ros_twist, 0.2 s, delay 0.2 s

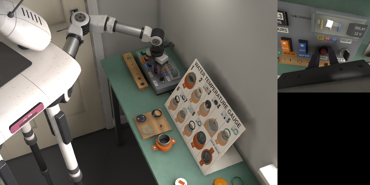R 759 -122 63, 0 0 -100, -13 -99 0, 25. Base. Camera -347 -982 1514, 49 44 -76, 64 -77 -3

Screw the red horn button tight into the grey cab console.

twist: {linear: {x: 0.000, y: 0.000, z: 0.000}, angular: {x: 0.00, y: 0.00, z: -1.93}}
gripper: {position: 0.000}
cmd_vel: {linear: {x: 0.000, y: 0.000}, angular: {z: 0.00}}
